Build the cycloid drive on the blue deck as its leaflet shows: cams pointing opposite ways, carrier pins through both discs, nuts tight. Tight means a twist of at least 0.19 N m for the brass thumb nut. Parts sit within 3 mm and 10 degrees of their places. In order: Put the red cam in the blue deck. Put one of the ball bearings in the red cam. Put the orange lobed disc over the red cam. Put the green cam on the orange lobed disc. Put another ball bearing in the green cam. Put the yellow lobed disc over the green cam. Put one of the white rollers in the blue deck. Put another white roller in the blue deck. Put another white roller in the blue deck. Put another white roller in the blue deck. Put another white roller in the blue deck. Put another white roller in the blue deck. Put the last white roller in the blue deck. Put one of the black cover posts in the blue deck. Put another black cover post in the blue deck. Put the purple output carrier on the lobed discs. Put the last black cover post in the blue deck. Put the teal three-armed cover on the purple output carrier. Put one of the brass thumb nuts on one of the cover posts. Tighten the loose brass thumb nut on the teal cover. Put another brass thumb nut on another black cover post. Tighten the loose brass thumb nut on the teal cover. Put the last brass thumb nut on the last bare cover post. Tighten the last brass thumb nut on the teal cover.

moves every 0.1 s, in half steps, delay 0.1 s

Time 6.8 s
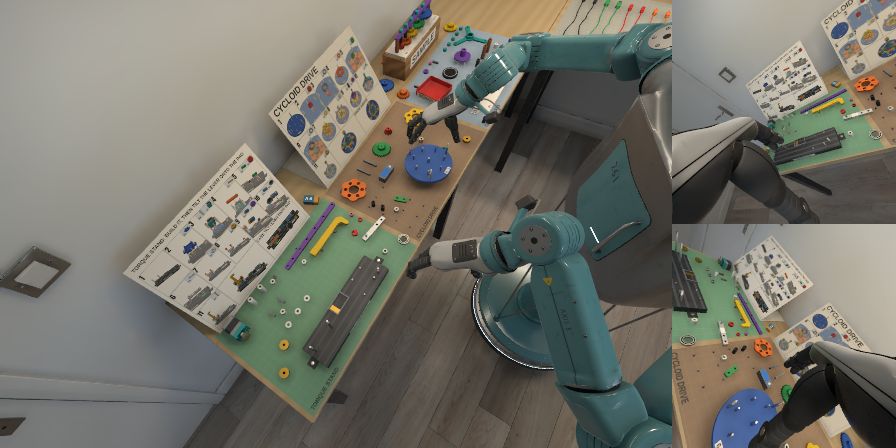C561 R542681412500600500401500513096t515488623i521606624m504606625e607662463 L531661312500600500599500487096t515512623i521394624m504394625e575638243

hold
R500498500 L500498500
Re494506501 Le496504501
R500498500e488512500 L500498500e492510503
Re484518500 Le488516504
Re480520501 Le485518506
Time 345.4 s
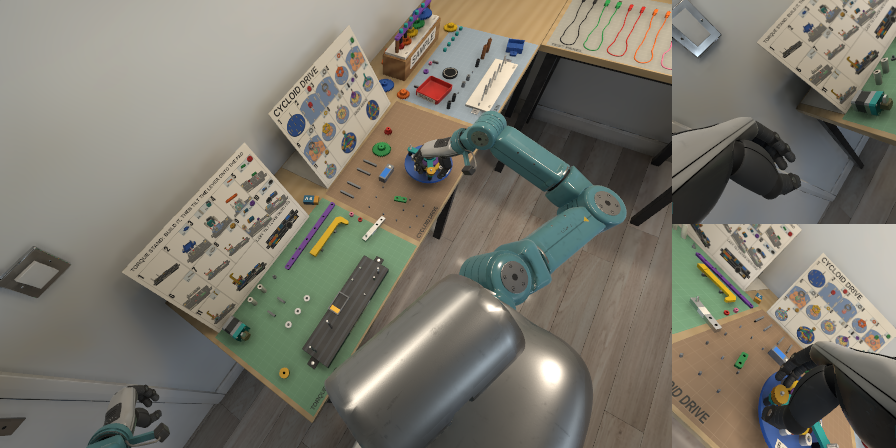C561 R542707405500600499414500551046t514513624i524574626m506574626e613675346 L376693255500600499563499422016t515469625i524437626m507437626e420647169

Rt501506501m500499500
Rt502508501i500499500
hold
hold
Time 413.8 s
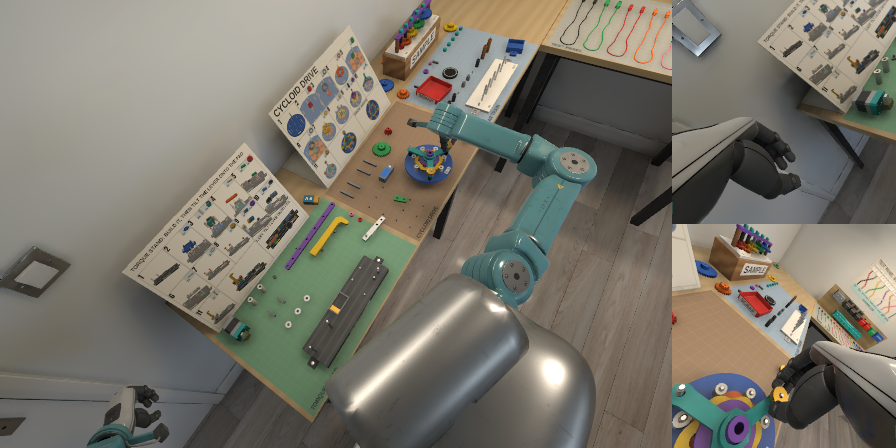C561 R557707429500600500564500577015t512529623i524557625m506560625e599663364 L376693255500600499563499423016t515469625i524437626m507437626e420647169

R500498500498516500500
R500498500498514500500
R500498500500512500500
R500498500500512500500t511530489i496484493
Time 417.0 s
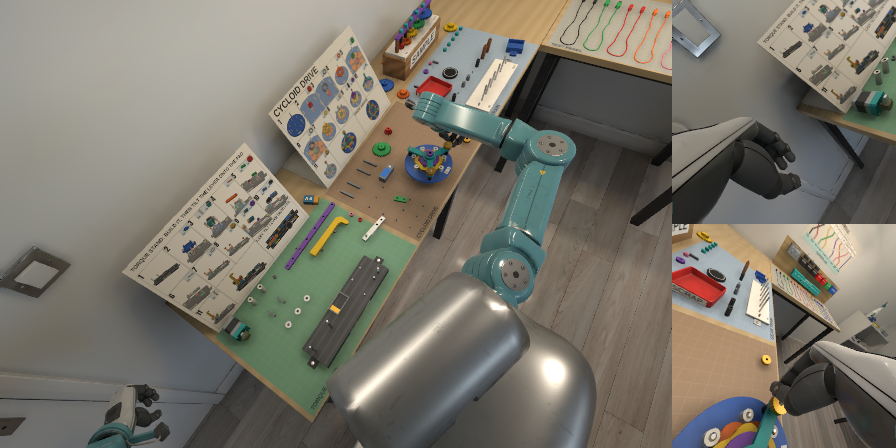C561 R559707430500600501591499541000t528549619i522551625m502551623e591658371 L376693255500600499563499422016t515469625i524437626m507437626e420647169

Rt492515493
Rt492514492i497484493
Rt494513492i498485494
Rt493507495i497489496m503492495
Rt490491501i498506501m504505500
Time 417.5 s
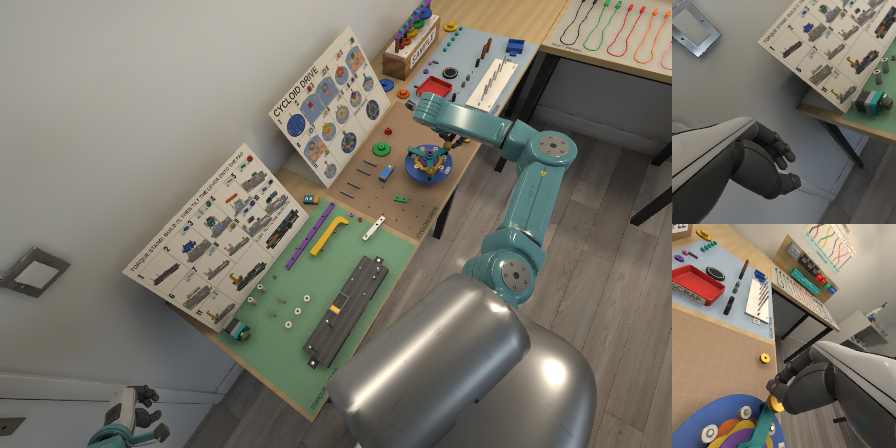C561 R559707430500600501591500541000t531548619i525550625m502550623e591658371 L376693255500600499563499423016t515469625i524437626m507437626e420647169

Rt488474504i501522503m504519502
Rt489469504i501525502m503520501
Rt489466506m502518501
Rt488472504i499508499m501508501
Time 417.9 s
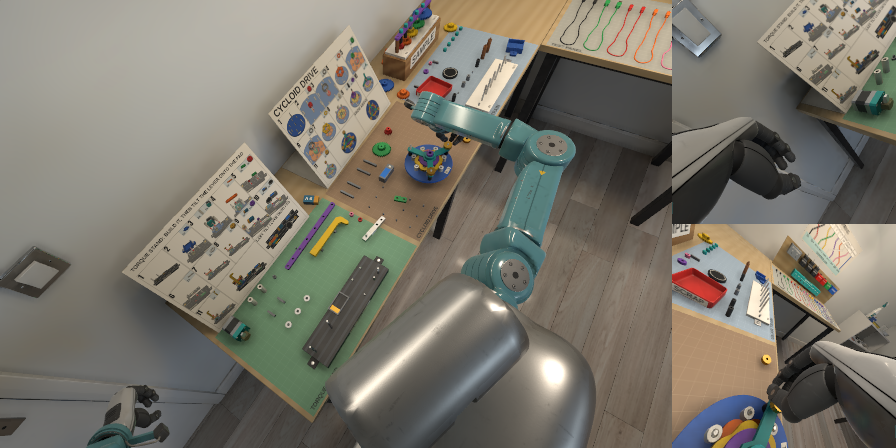C561 R557706430500600501591500542027t523528621i523571628m506569625e590657371 L375693255500600499563499423016t515469625i524437626m507437626e420647169

Rt493492501i500502499m500502500
Rt498503500i500500499
Rt501508500i501499499
hold
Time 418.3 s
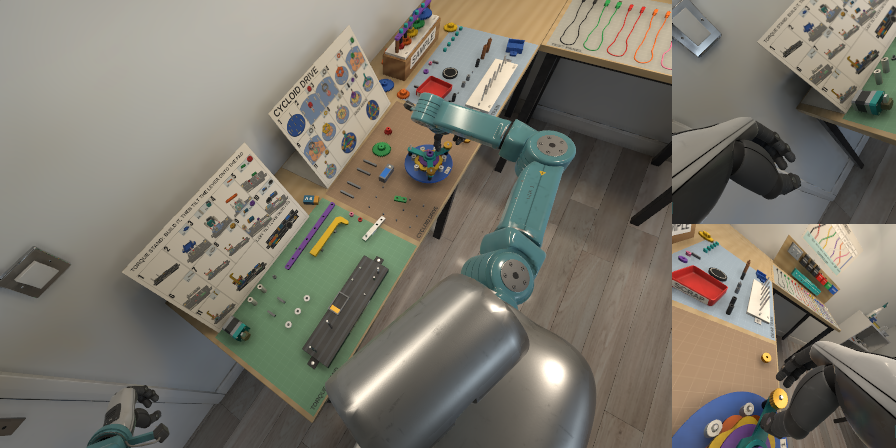C561 R558707429500600501591500542044t514515623i523575627m506573625e590658371 L376693255500600499563499423016t515469625i524437626m507437626e420647169

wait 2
Rt500501501i500499499
hold
R500500500500498500500
R495498497498490500500
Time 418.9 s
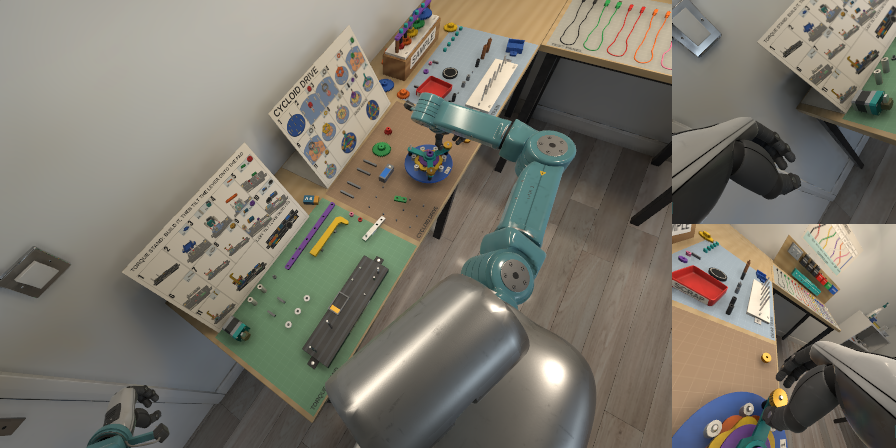C561 R558707429500600501591500542038t516520624i524573625m506573625e590658371 L376693255500600499563499423016t515469625i524437626m507437626e420647169

R493496495498478500500
R495496497500460500500
R500498498500448500500
R500500498500448500500
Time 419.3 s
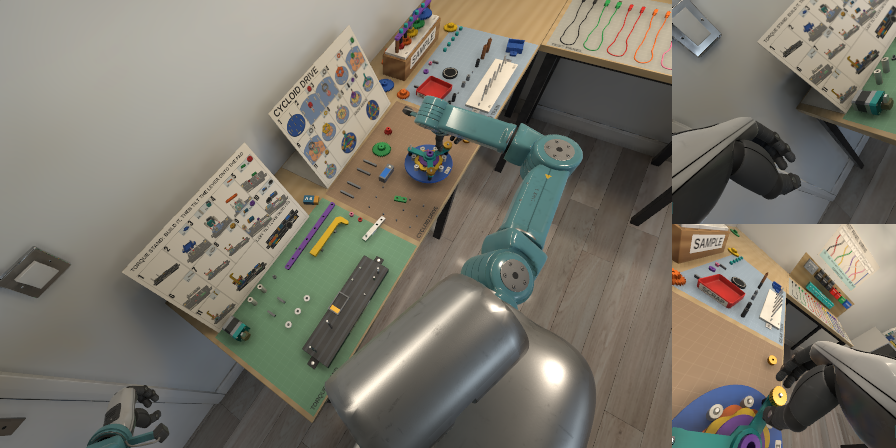C561 R557706429500600500577500564038t516520624i524573625m506573625e596660367 L376693255500600500563499423016t515469625i524437626m507437626e420647169

R500500500500450500500
R500500500500444500500
R500500500500436500500e541530460
R500502498500432500500
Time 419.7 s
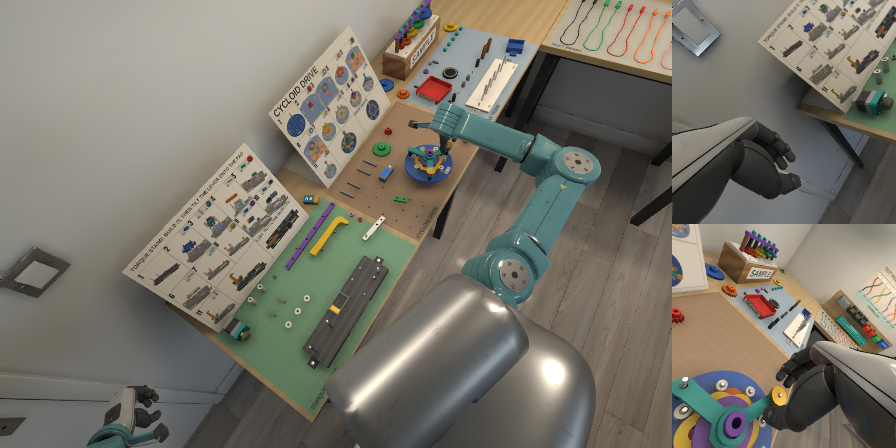C561 R557706429500600500545500590038t516520624i524573625m506573625e603664361 L376693255500600500563499423016t515469625i524437626m507437626e420647169

R498502498500438502500
R500502500500454500500
R500502500500472500500
hold
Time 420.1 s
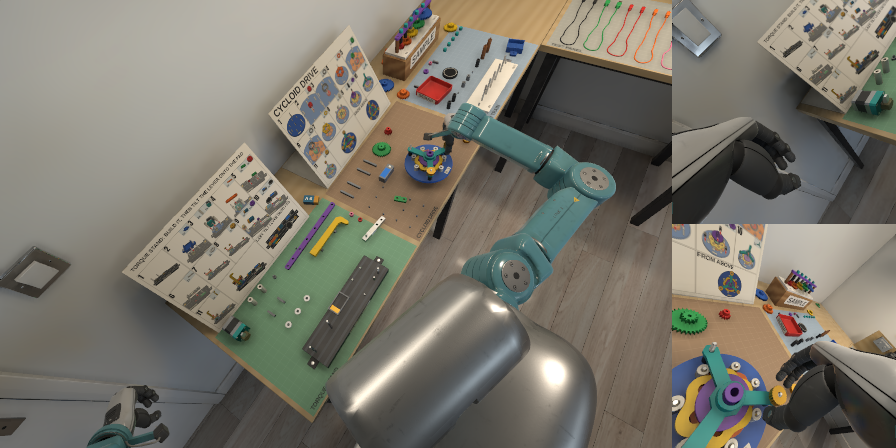C561 R557706429501600500511500599038t516520624i524573625m506573625e608667355 L376693255500600500563499423016t515469625i524437626m507437626e420647169

hold
hold
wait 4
R502500502
R504500501t500503500i500498500m500498500
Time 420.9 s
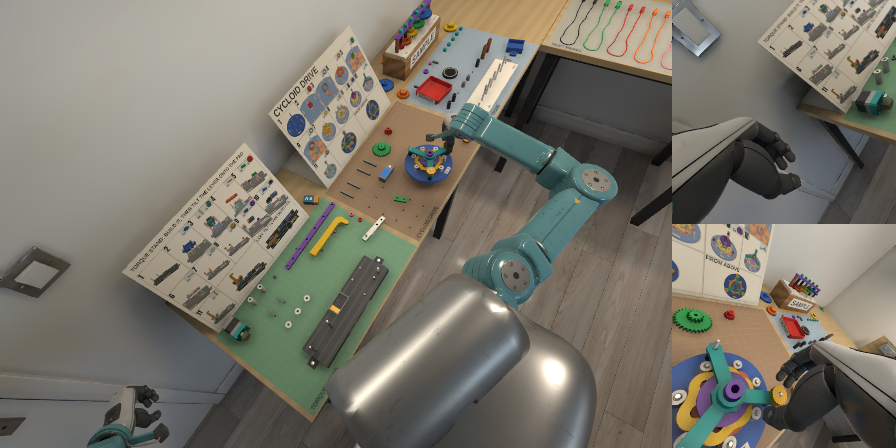C561 R557707429500600500510500599038t516520624i524573625m506573625e608667355 L376693255500600499563499423016t515469625i524437626m507437626e420647169

Rt500505500i500496500m500495500
hold
Rt499505500i500496500m500495500
Rt499504500i500496500m500495500
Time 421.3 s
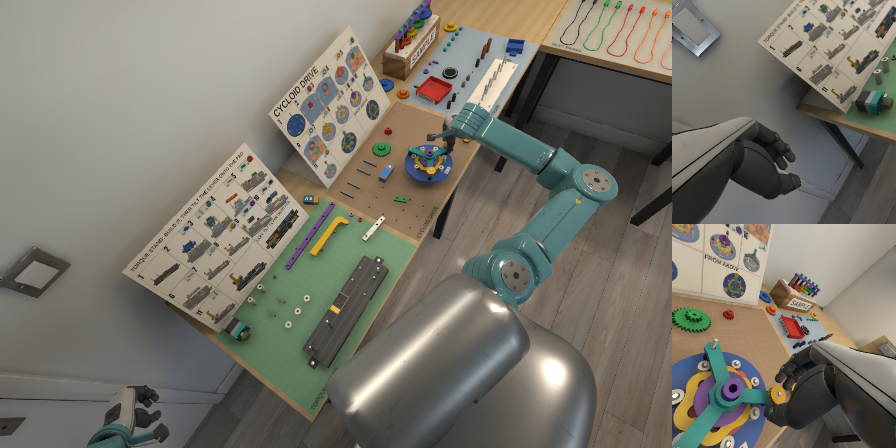C561 R557707429500600500510500599029t515525624i524569625m506568625e608667355 L376693255500600499563499423016t515469625i524437626m507437626e420647169

Rt500504500i500496500m500495500
Rt500499500i500496500m500495500
Rt500499500i500496500m500495500
Ri500496500m500495500
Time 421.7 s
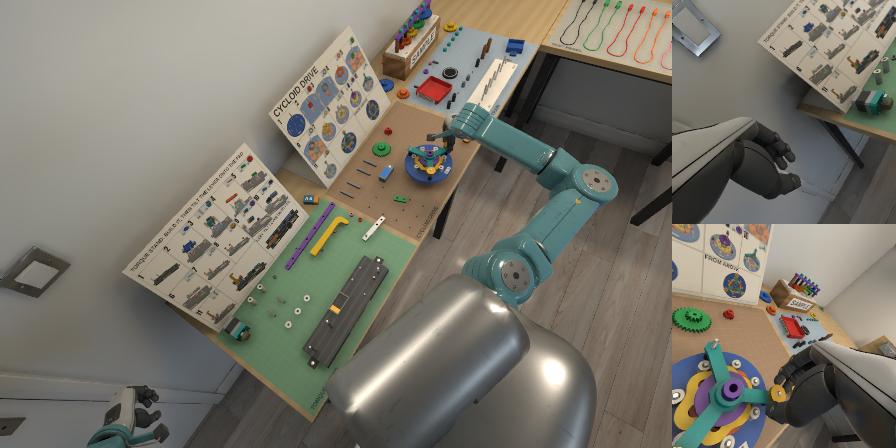C561 R557707429500600500510500599022t515525625i524564625m506562625e608667355 L376693255500600499563499423016t515469625i524437626m507437626e420647169

Ri500496500m500495500
Ri500496500m500501500
Rt500503500i500501500m500499500
Rt501514497i499495498m500494497
Rt502524493i498490496m499489495
Rt502523492i498489496m499488494
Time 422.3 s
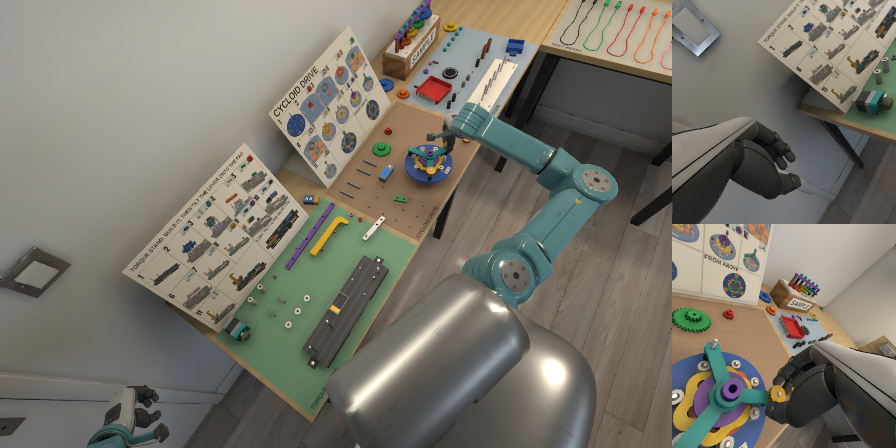C561 R557707429500600500511500599018t515527625i524561625m506560625e608667355 L376693255500600499563499423016t515469625i524437626m507437626e420647169

Rt503523492i498488496
Rt503522493m500489496
hold
Rm500490496
hold
R498500500500502502500
R498500500500510502500t503524492i498488496m499489495
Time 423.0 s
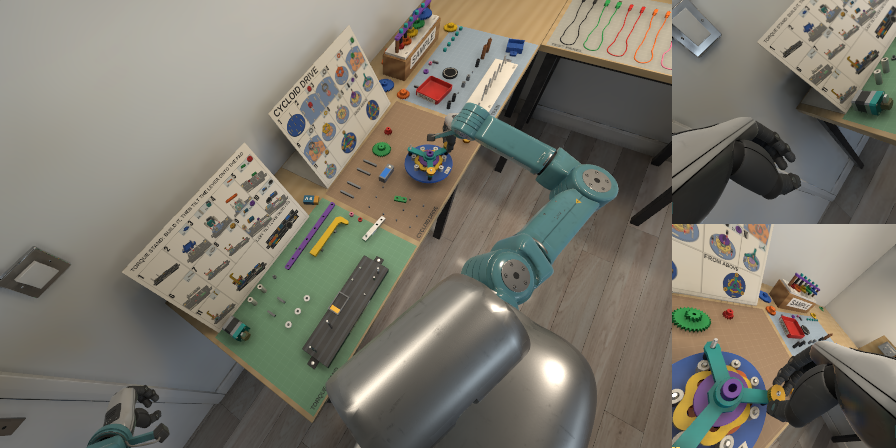C561 R557707429500600500511500599016t514528624i524560625m506558625e609667355 L376693255500600499563499423016t515469625i524437626m507437626e420647169

R498500500500520500500t504527490i498487495m499488494
R498500500500530500500t505530488i497485494m499486493
R498500500500536500500t506532487i497485494
R498498502500538500500t507531488
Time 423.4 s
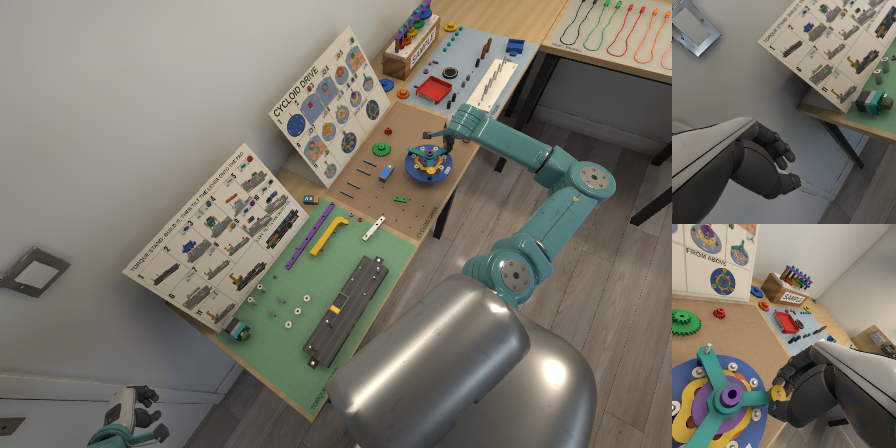C561 R557707428499600500526500596015t512529624i524560625m505558625e606666357 L376693255500600499563499423016t515469625i524437626m507437626e420647169

R500498502500532500500m501485492
R500498502500524500500
R498498500500518500500t512531487
R498500500500492500500
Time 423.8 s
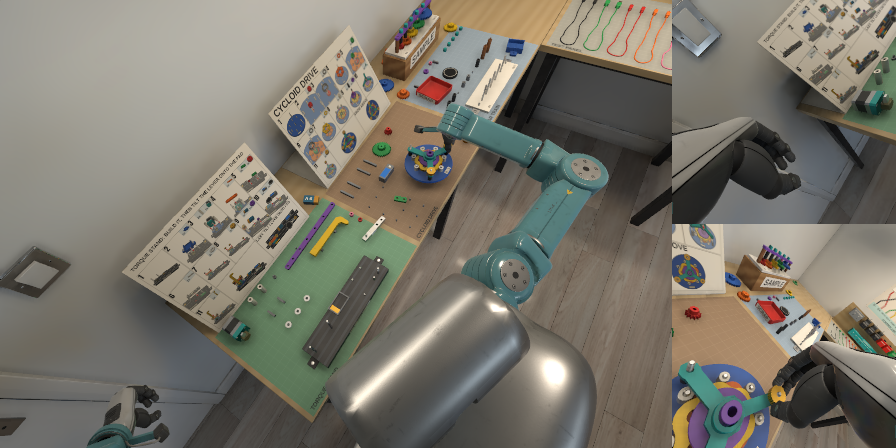C561 R558707429500600500545500589014t509529624i524559625m509558625e604664361 L376693255500600499563499423016t515469625i524437626m507437626e420647169

hold
Rt513531488m496484492
hold
hold
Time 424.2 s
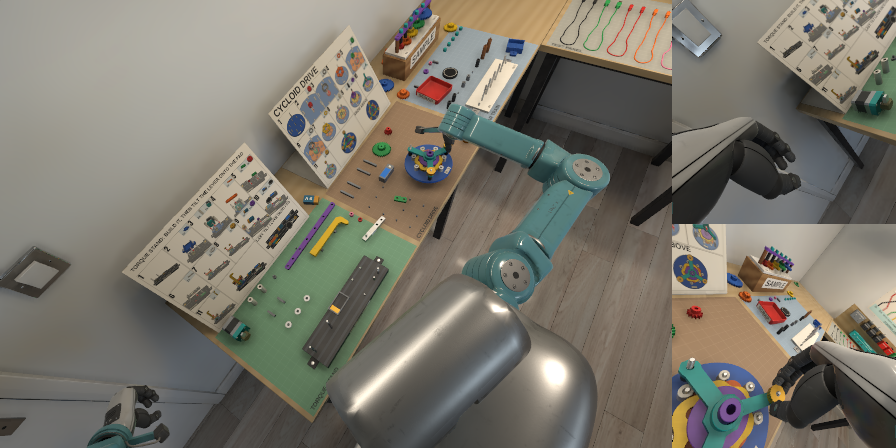C561 R558707429500600500541500591015t511529624i524559625m507558625e605664359 L376693255500600500563499423016t515469625i524437626m507437626e420647169

R498500500500514500500
R498500500500524500500t512532487i497485494m500485492
R500500500500518500500
R500500500500508500500
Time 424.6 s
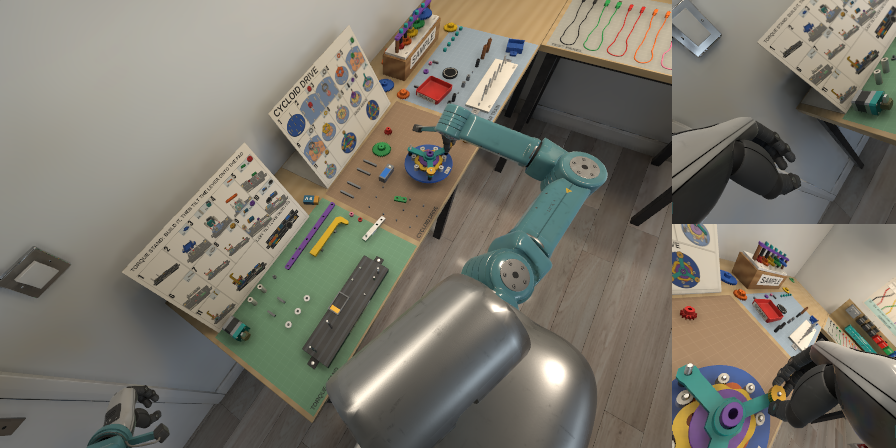C561 R557707429500600500549500587015t512529624i524559625m506558625e603663361 L376693255500600499563499423016t515469625i524437626m507437626e420647169

hold
hold
R498500500500514500500
R498500500500524500500
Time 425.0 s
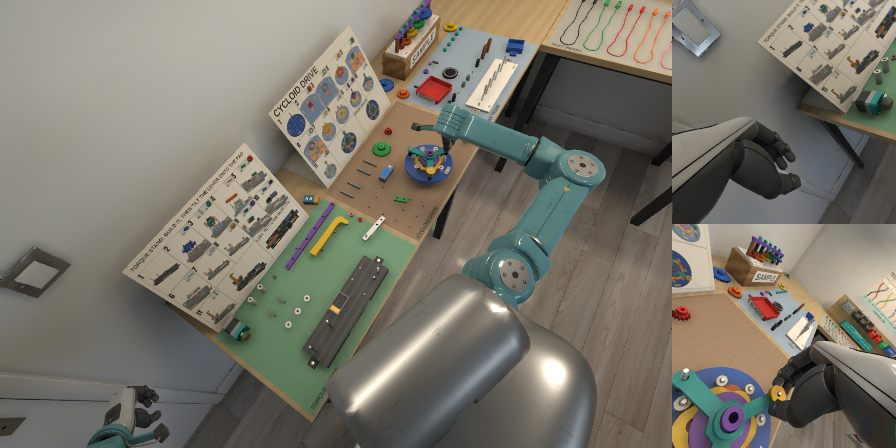C561 R557707429500600500551500586015t512529624i524559625m507559625e602663362 L376693255500600499563499423016t515469625i524437626m507437626e420647169

R500500500500520500500t513532487m498483491
hold
R500500500
hold
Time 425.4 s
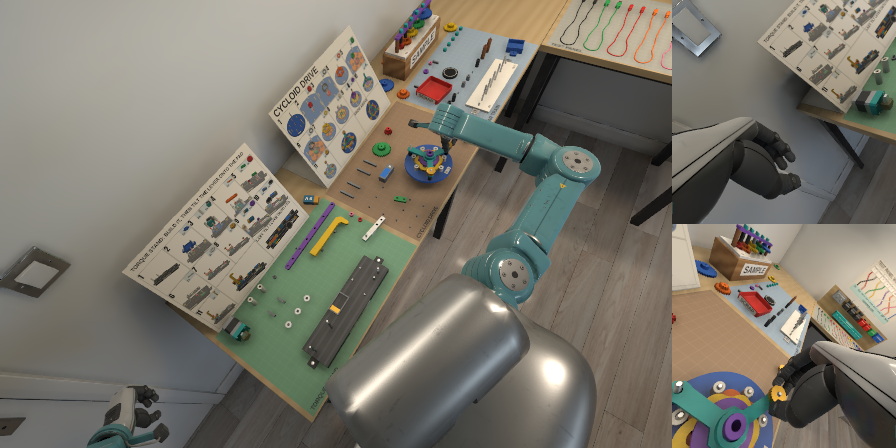C561 R557707428500600500559500580015t512529624i524559625m506559625e601662363 L376693255500600499563499423016t515469625i524437626m507437626e420647169

hold
R496500503500512500500t513532487m499488494
R494500503500522500500
R494500503500518500500
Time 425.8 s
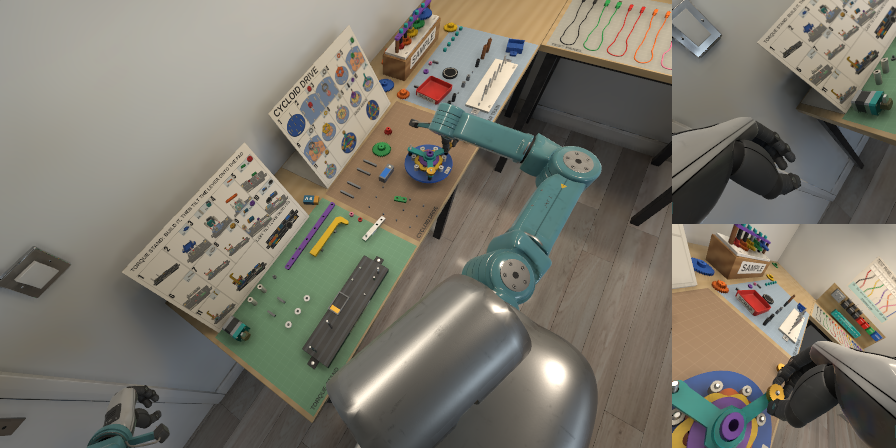C561 R558707428500600500564500577013t514529624i524560625m505555623e600661364 L376693254500600500563499423016t515469625i524437626m507437626e420647169

hold
Ri497483493m501491495
R497500505500502502500
hold
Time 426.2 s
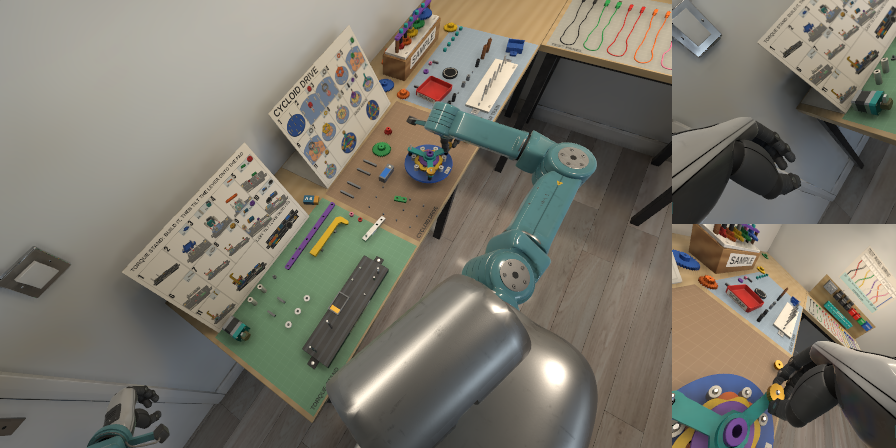C561 R558707428500600500568500573013t513530624i524561625m505555623e599661365 L376693254500600500563499423016t515469625i524437626m507437626e420647169

R495498505
R498502502500500500500
hold
R498500502
hold
Rt508520494i498489496m500495498
Rt501503500i500498500m500499500
Rt500499500i500501500m500501500
Rt500499500i500501500m500501500
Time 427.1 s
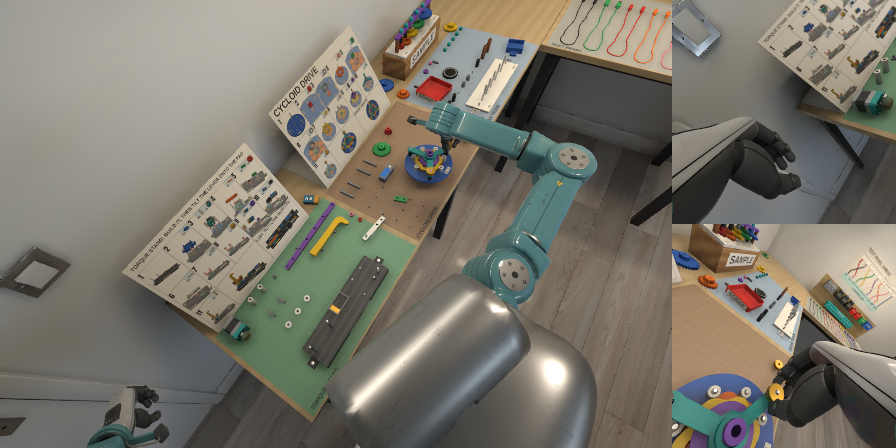C561 R558707428500600500568500573016t512528624i524562626m505556624e599661365 L376693254500600500563499423016t515469625i524437626m507437626e420647169

R498502500t501499499i500502499m500502499
Rt502498500i500503500m500502500
Rt502494500i500508500m500511501
Rt502491500i500510500m501518501
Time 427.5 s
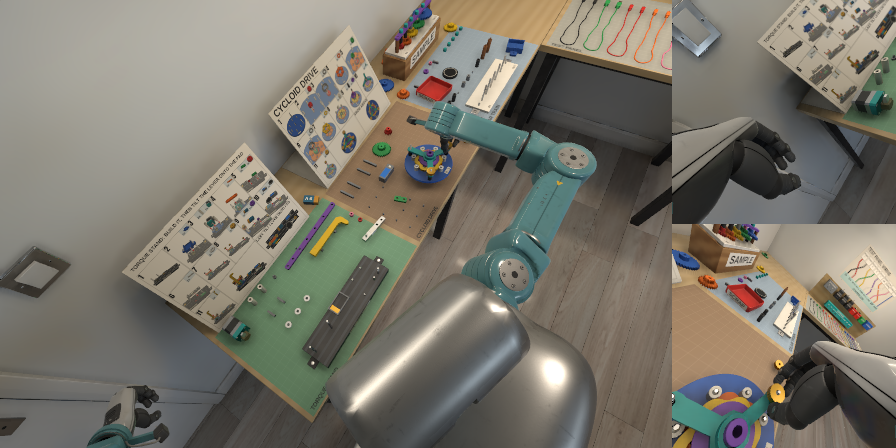C561 R558707428500600500568501573023t514525624i524566625m505560624e599661365 L376693255500600499563499423016t515469625i524437626m507437626e420647169

Rt501494500
Rt501498500m501507500
hold
hold
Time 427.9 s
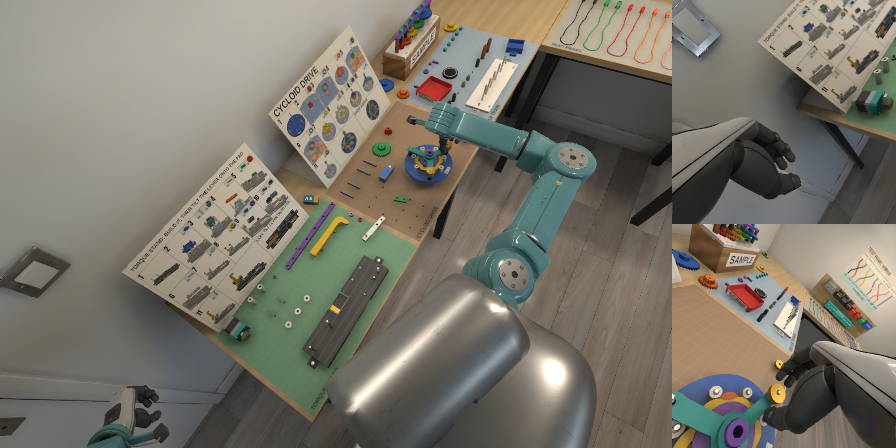C561 R558707428500600500568501573039t515520624i524574625m506574625e599661365 L376693255500600499563499423016t515469625i524437626m507437626e420647169

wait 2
R498496502502490500500
R494494503502478500500
R496496503500464500500
R496498503500454500500
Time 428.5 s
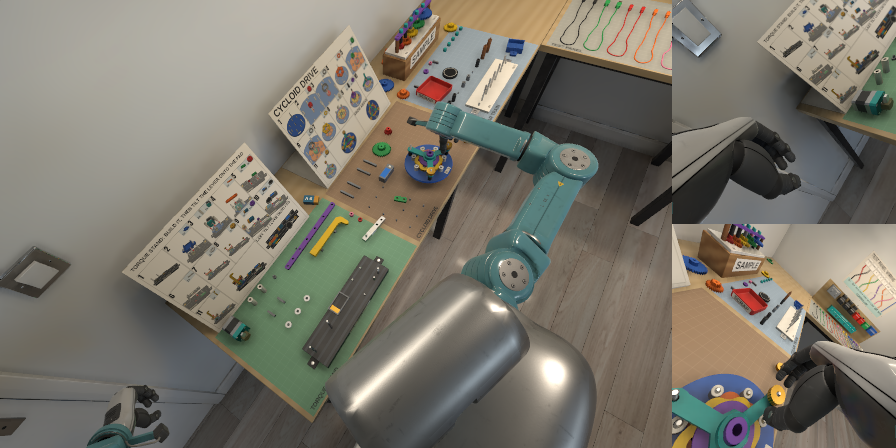C561 R557706428500600500560500580039t515520624i524574625m506574625e601662363 L376693255500600499563499423016t515469625i524437626m507437626e420647169

R498500502500442500500
R498502500500434500500e535518463
R500502500500444500500
R500502500500462502500
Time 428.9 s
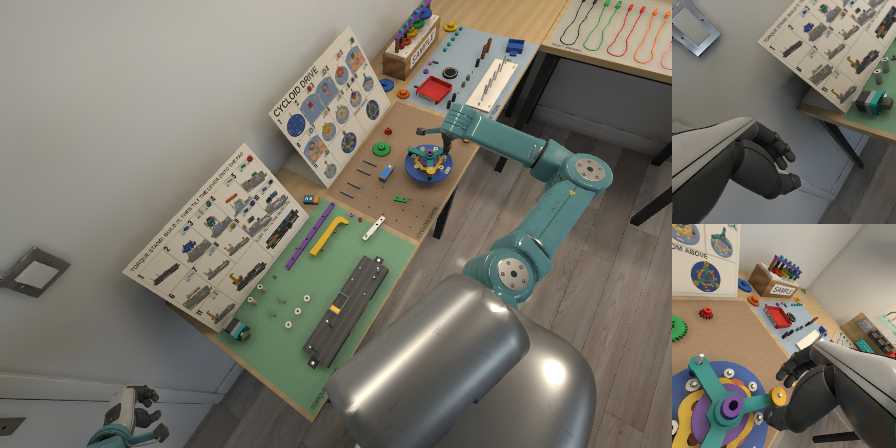C561 R557706429500600500522500598039t515520624i524574625m506574625e608665356 L376693255500600499563499423016t515469625i524437626m507437626e420647169

R500502500500482502500
hold
R500500500500500500500
hold
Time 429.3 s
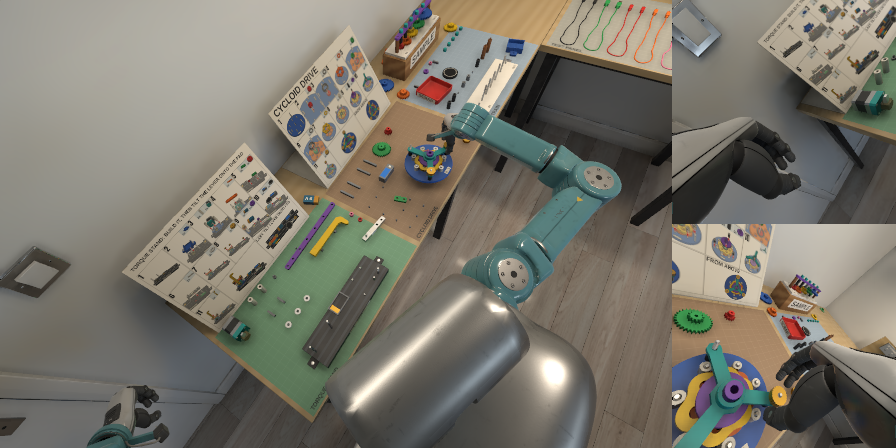C561 R557707429500600500510500600039t515520624i524574625m506574625e609665355 L376693255500600499563499423016t515469625i524437626m507437626e420647169

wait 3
R502500500
R504500499t500502500i500498500m500499500
Rt500505500i500496500m500496500
Rm500496500
Rt500504500i500496500m500496500
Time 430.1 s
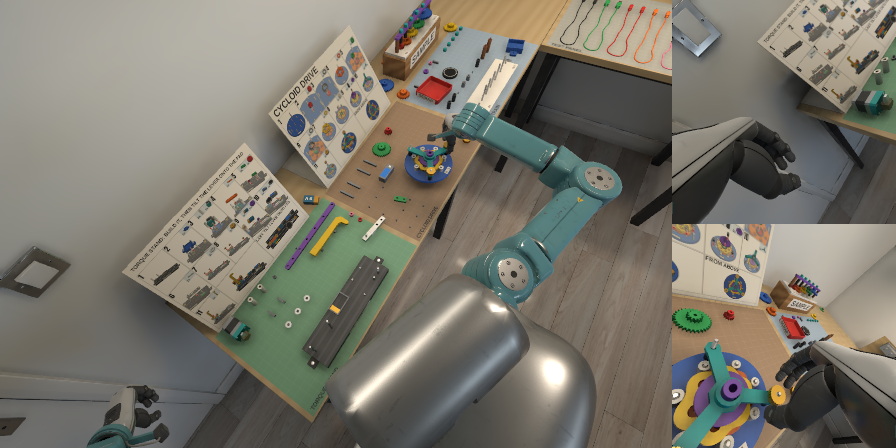C561 R557707429500600500510500600032t515524624i524570625m506571625e609665354 L376693255500600499563499423016t515469625i524437626m507437626e420647169

Rt500503500i500496500m500497500
Rt500503500i500496500m500497500
Rt500503500i500496500m500497500
Rt500499500i500496500m500497501
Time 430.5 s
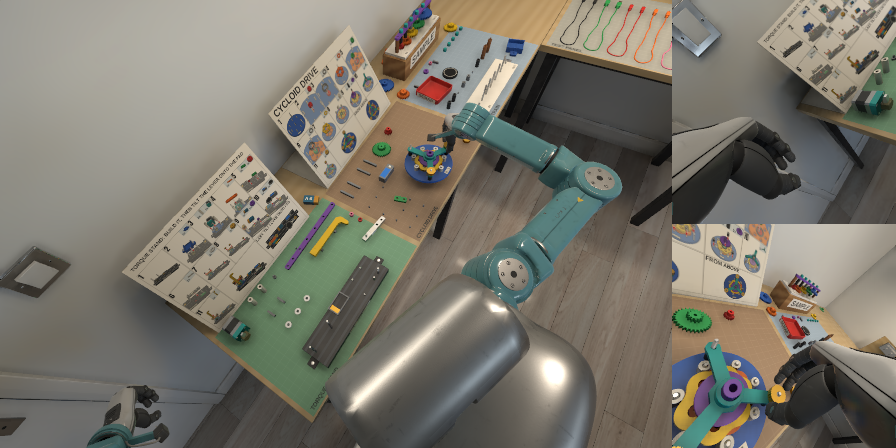C561 R557707429500600500510500600025t515526624i524566625m506567625e609665354 L376693255500600499563499423016t515469625i524437626m507437626e420647169

Ri500496500m500497501
Ri500496500m500496500
Ri500496500m500495500
Ri500496500m500495500
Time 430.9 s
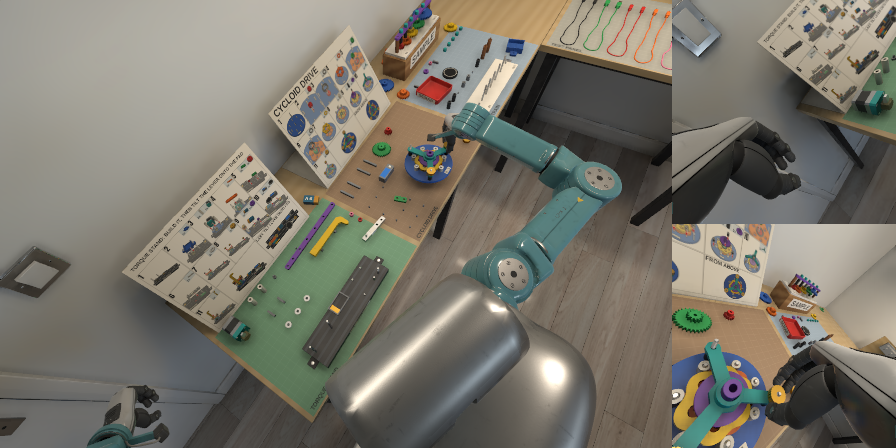C561 R557707429500600500510500600022t515525624i524561625m506563625e609665354 L376693255500600499563499423016t515469625i524437626m507437626e420647169

Ri500501500m500495500
Rm500495500
Rt501507499i499496499m500497499
Rt501517496i498491497m500493496
R500502498t502525492i498487496m500489494
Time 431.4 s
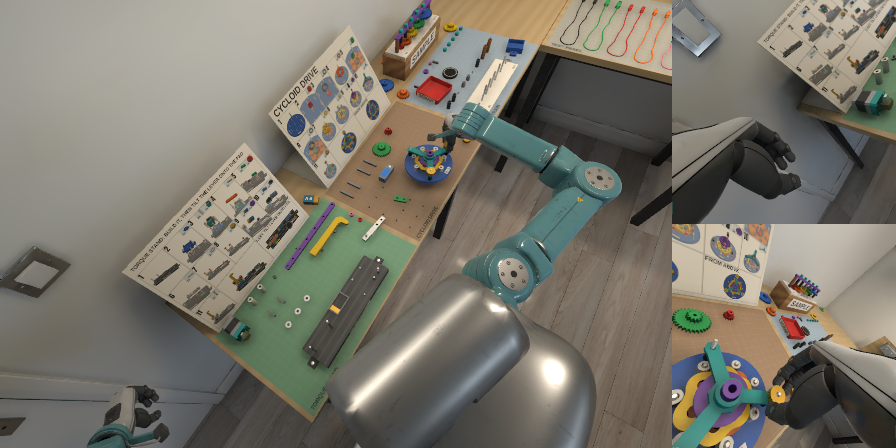C561 R557707429500600500510500600018t515527624i524560625m506559625e609665354 L376693255500600499563499423016t515469625i524437626m507437626e420647169

Rt502522493
Rm499491495
Rt503523492i497487495m499489494
Rt503526491i496486495m499488494
R500500500t503520494i497489496m500491496
Rt503523492i497487495m499490495
Rt504526490i497485494m499488494
R500500500500504500500t503520494i498488496m500491496
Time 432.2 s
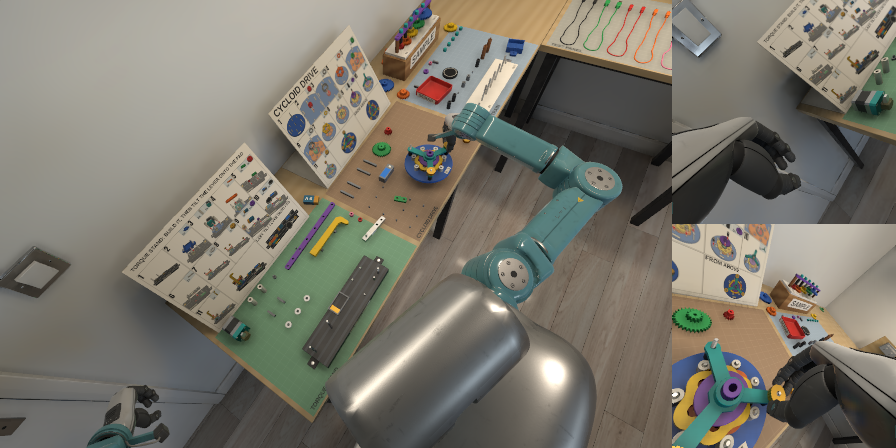C561 R557707429500600500510500600016t515528624i524560625m505558624e609665354 L376693255500600499563499423016t515469625i524437626m507437626e420647169

R500500500500512500500
R500500500500520498500
R498500500500530498500
R498500500500536500500t504523492i497487495m499490495e479498521
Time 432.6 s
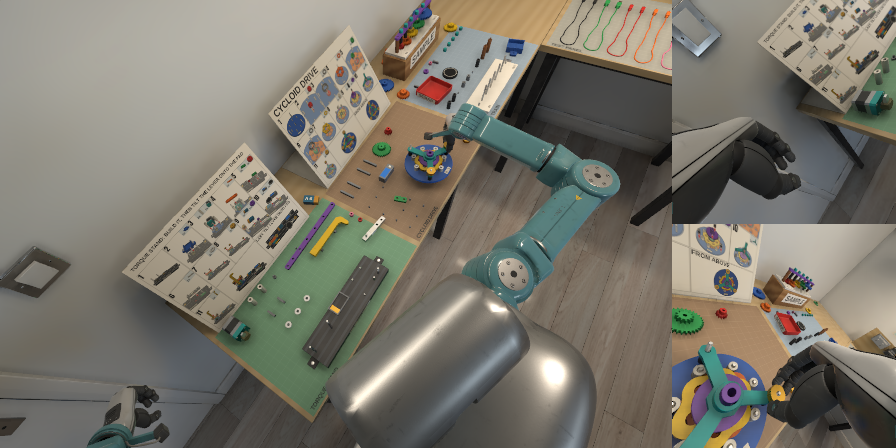C561 R557707429500600500523500597016t513528624i525560625m507559625e607664357 L376693255500600499563499423016t515469625i524437626m507437626e420647169

R498500500500538500500t505522493
R500500500500538500500t507525491i497487495m499489495
R500500500500538500500t509528490i497486495m499487494
R500500500500538500500t509529489i497486494m499486493
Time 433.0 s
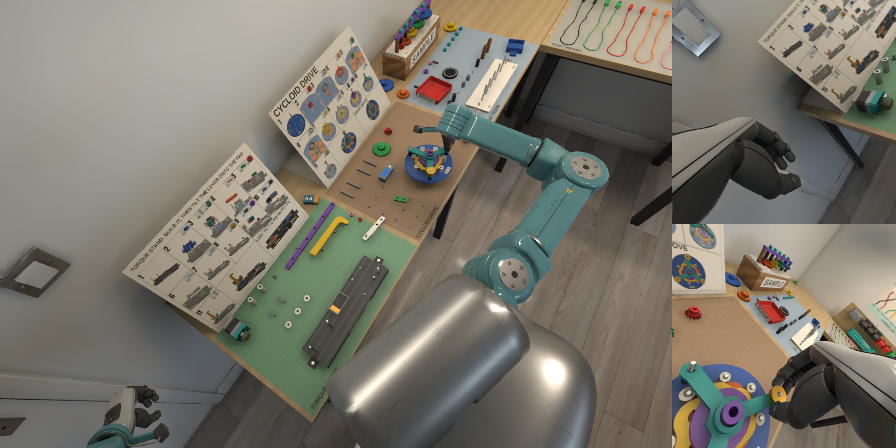C561 R557707429500600500549500587015t511528624i524558625m507560625e603663361 L376693255500600499563499423016t515469625i524437626m507437626e420647169

R500500500500538500500
R500500500500532500500t511529488m498485492
R502500500500522498500
R502500500500516498500
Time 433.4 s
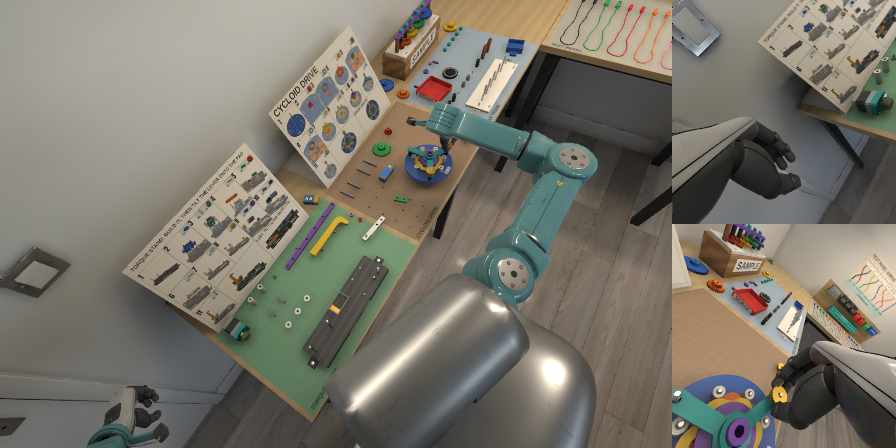C561 R557707429500600500566500575014t509529623i525557624m507560625e599660365 L376693255500600499563499423016t515469625i524437626m507437626e420647169

R500500500500498500500t515529489m499484492
hold
hold
hold
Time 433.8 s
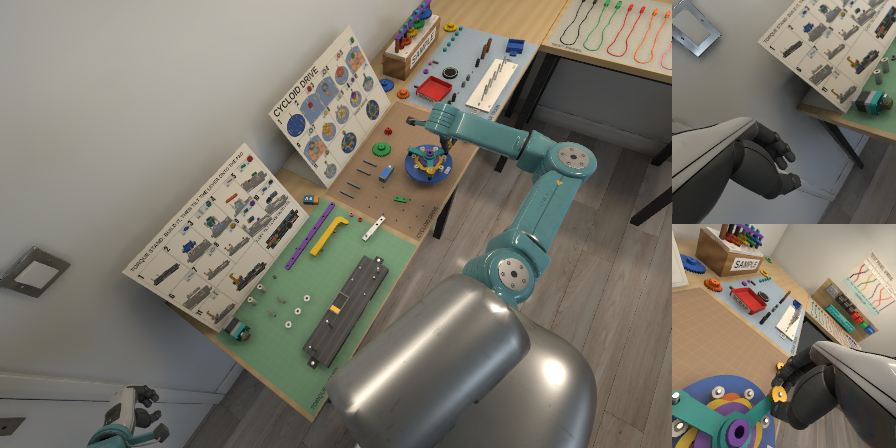C561 R557707429500600500565500576014t510529623i525557624m508560625e599660365 L376693255500600499563499423016t515469625i524437626m507437626e420647169

Rt516529488i496487494m497484492
hold
R500500500500512500500
R500500500500524500500
R500500502500520500500t515529488i496485494m501487494
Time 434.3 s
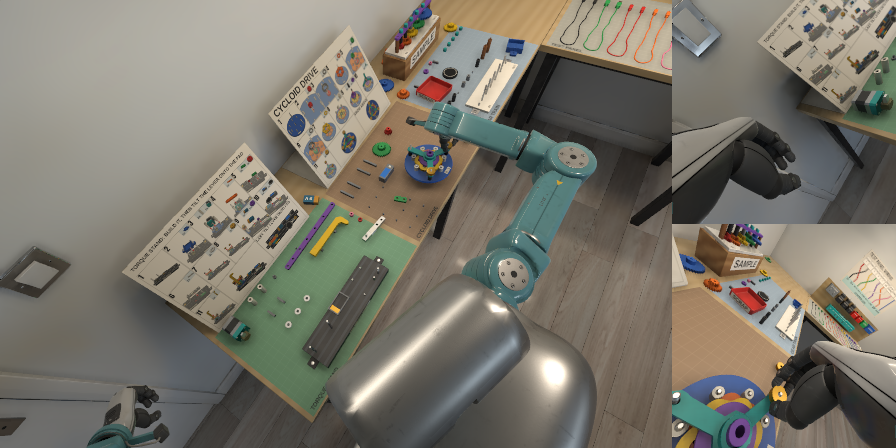C561 R557707428500600500569500572014t512529623i525558624m505559625e598660366 L376693254500600500563499423016t515469625i524437626m507437626e420647169

R500500502500510500500
hold
R498500502
hold
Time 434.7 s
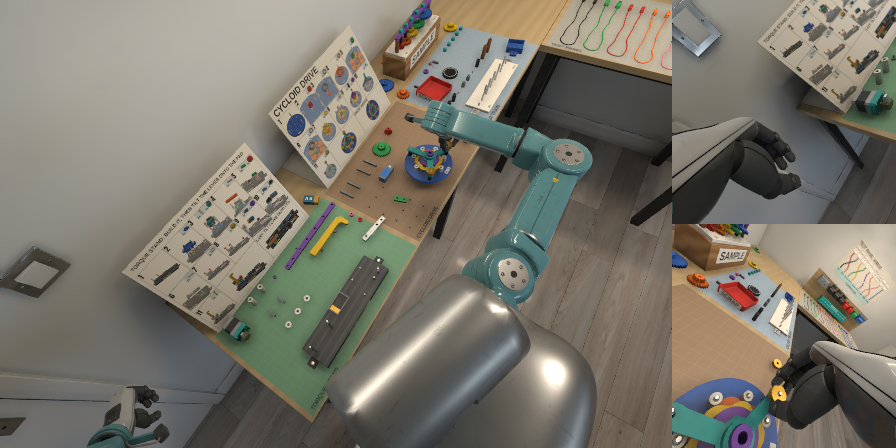C561 R557707428500600500573500568015t512529623i525559625m506559625e597660366 L376693254500600500563499423016t515469625i524437626m507437626e420647169

R500500500500500500500
hold
Rt515530488i495483493m499486493
hold
Rt511520494i497489496m499490496
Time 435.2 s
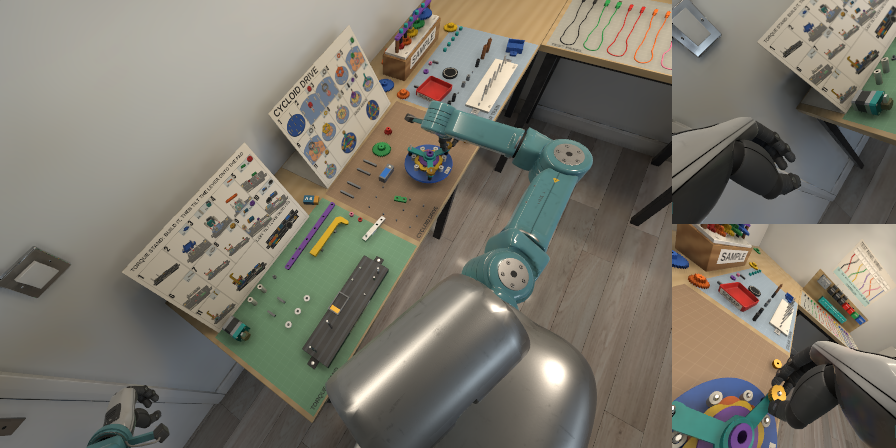C561 R557707428500600500573499569015t513529623i525559625m506559625e597660366 L376693255500600499563499423016t515469625i524437626m507437626e420647169

Rt502505499i500497499m500498499
Rt499500500i501500500m500501500
Rt500499500i500501500m501502500
Rt501498500i500502500m500502500
Ri500503500m500502500
Rt501494500i500509500m500508500
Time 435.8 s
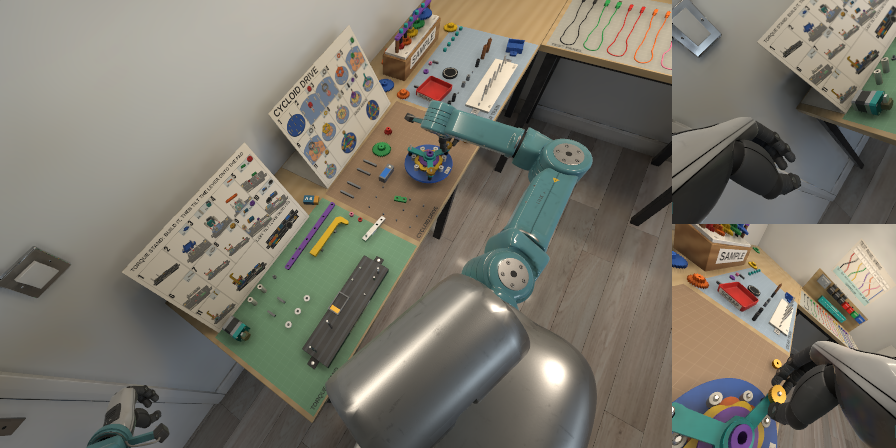C561 R557707428500600500573500568020t513526624i526561625m506562625e597660366 L376693255500600499563499423016t515469625i524437626m507437626e420647169

Rt502494500i499509500m500509500
Rt502497500i498506500m500507500
Rt501501500m500502500
hold
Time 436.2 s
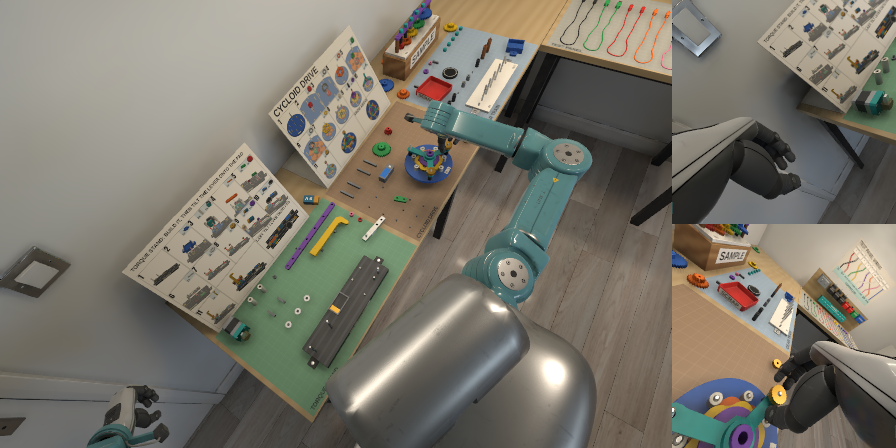C561 R557707428500600500573500568034t515521624i525570625m506571625e597660366 L376693255500600499563499423016t515469625i524437626m507437626e420647169

hold
R498488502500502500500t500501501
R501474504500498500500
R508462511500482500500
